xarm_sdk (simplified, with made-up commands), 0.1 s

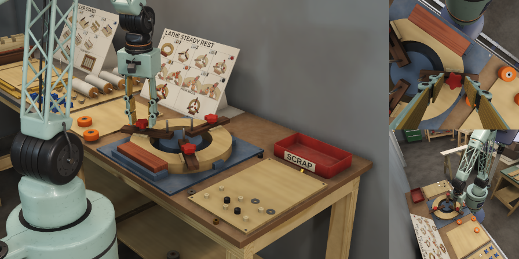R 186 -421 93, 0 0 -100, 89 45 0, 58. Camera -1154 538 827, 67 -60 -43, -67 -74 -1
arm.set_servo_cartesian([185.8, -421.3, 93.0, 179.8, 0.0, 116.8])
arm.set_gripper_position(282)

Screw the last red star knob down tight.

arm.set_servo_cartesian([186.5, -422.0, 93.0, 179.8, 0.0, 137.3])
